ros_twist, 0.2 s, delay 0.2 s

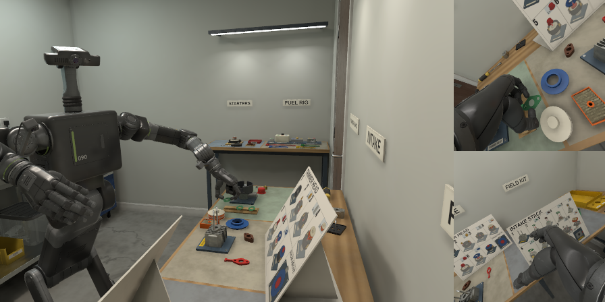R 459 -305 1180, 41 71 -57, 86 -50 0, 96, tips 15 -12 123, 21 106 124, 4 106 125, -13 107 122, -28 104 102. L 448 343 954, 0 -1 -100, -97 -26 0, 16, tips 17 -24 107, 18 -65 108, 6 -44 66, -10 -41 60, -21 -41 54. Base. Camera 1082 -720 1420, -50 84 -20, 86 51 -3

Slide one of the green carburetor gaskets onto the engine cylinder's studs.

right_twist: {linear: {x: 0.000, y: 0.000, z: 0.000}, angular: {x: 0.00, y: 0.00, z: 0.00}}
right_gripper: {position: 0.096}
right_thumb: {thumb_x: 0.000, thumb_y: 0.000, thumb_z: 0.000}
right_index: {index_x: 0.000, index_y: 0.000, index_z: 0.000}
right_middle: {middle_x: 0.000, middle_y: 0.000, middle_z: 0.000}
right_ring: {ring_x: 0.000, ring_y: 0.000, ring_z: 0.000}
right_little: {little_x: 0.000, little_y: 0.000, little_z: 0.000}
left_twist: {linear: {x: 0.077, y: -0.193, z: 0.092}, angular: {x: 0.00, y: 0.00, z: 0.00}}
left_gripper: {position: 0.012}
left_thumb: {thumb_x: 0.000, thumb_y: 0.000, thumb_z: 0.000}
left_index: {index_x: 0.000, index_y: 0.000, index_z: 0.000}
left_middle: {middle_x: 0.000, middle_y: 0.000, middle_z: 0.000}
left_ring: {ring_x: 0.000, ring_y: 0.000, ring_z: 0.000}
left_little: {little_x: 0.000, little_y: 0.000, little_z: 0.000}
cmd_vel: {linear: {x: 0.000, y: 0.000}, angular: {z: 0.00}}
